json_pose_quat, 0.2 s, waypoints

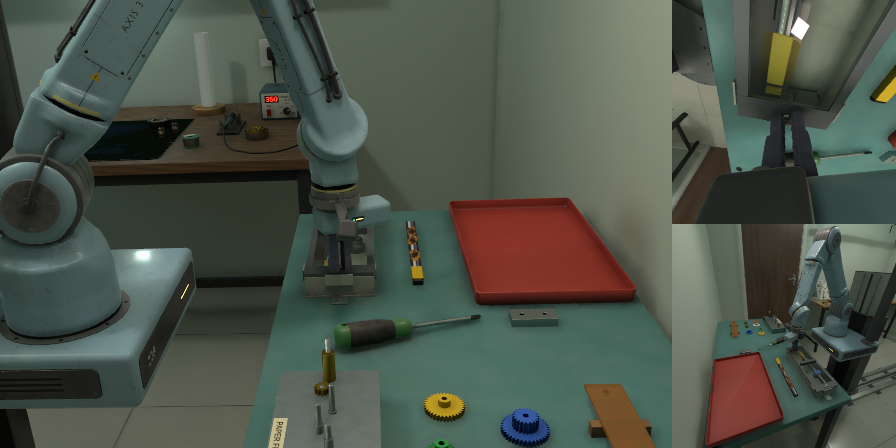R 421 103 53, -1 -1 -100, 91 42 -1, 7. Base. Camera 481 -853 498, -6 93 -37, 100 4 -5
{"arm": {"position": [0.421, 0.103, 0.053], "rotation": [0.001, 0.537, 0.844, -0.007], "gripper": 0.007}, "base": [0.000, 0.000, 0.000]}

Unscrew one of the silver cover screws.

{"arm": {"position": [0.424, 0.104, 0.054], "rotation": [-0.001, 0.299, 0.954, 0.001], "gripper": 0.000}}
